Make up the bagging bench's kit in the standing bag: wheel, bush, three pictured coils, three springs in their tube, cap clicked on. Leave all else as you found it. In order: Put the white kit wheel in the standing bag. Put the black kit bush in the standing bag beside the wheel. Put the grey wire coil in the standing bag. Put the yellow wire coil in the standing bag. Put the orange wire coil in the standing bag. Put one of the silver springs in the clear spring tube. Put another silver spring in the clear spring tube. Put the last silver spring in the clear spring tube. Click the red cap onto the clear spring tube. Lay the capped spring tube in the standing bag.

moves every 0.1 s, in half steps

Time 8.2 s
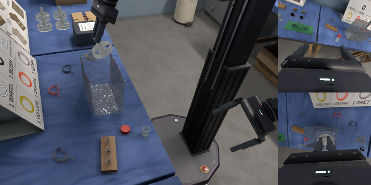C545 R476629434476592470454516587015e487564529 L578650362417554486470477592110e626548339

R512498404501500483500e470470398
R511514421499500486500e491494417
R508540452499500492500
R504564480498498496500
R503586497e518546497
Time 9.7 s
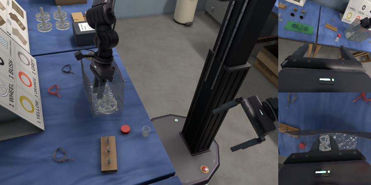C545 R479675415486594470455521587033e492579506 L578649362417554486470477593110e626548339

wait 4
R502498504
hold
hold
R500478503 L485502503498500499460
R500456503 L463508503498500499460
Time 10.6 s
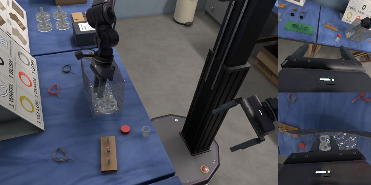C545 R479673416486594470455521587033e492578507 L576650362417554486470477593110e626548338

R500428503 L437514505497498497460
R502408501500500500525 L414518507497498495460
R499400502 L403520508497498495460
R501406506 L401522509497496495460
R502426523500502503500 L403522508495496493462
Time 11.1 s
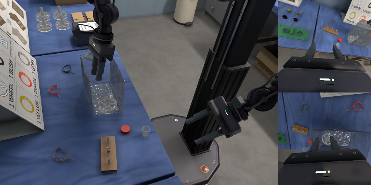C545 R478650416486594470455521587044e487571511 L553656363419557482467481592050e625554339

R504448542501504506500 L403522508495498493500
R500474572500504510500 L401520509497498495500
R499492598500506516500 L401520509497498495500
R499500611499506517500 L400522508495498493500
R499502611497506516500 L401522507496496492500
